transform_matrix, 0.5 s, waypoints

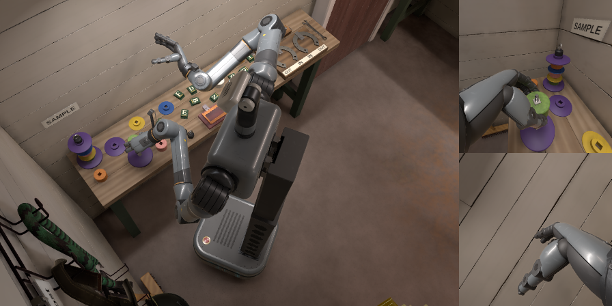R 515 -272 481, 93 33 17, 33 -94 7, 96, tips 17 -13 122, 29 106 123, 6 107 125, -18 107 121. L 533 0 163, 51 -24 -83, -41 -91 0, 49, tips 16 -12 124, 26 -77 125, 6 -77 125, -14 -42 56. Base. Camera -88 600 1685, 13 -42 -90, -93 -37 4
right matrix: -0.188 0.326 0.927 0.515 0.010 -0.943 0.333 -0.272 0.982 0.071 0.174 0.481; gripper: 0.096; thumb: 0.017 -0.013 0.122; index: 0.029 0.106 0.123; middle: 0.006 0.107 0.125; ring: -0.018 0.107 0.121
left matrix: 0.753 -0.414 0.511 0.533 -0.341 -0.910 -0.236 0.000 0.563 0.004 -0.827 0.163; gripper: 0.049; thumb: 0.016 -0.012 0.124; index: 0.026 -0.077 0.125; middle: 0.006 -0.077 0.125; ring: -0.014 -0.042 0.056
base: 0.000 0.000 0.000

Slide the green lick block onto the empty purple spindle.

right matrix: -0.188 0.326 0.927 0.515 0.010 -0.943 0.333 -0.273 0.982 0.072 0.174 0.481
left matrix: 0.769 -0.371 0.521 0.533 -0.306 -0.929 -0.210 -0.002 0.562 0.002 -0.827 0.083; gripper: 0.034; thumb: 0.020 -0.035 0.120; index: 0.025 -0.066 0.124; middle: 0.006 -0.066 0.122; ring: -0.013 -0.042 0.057
base: 0.000 0.000 0.001
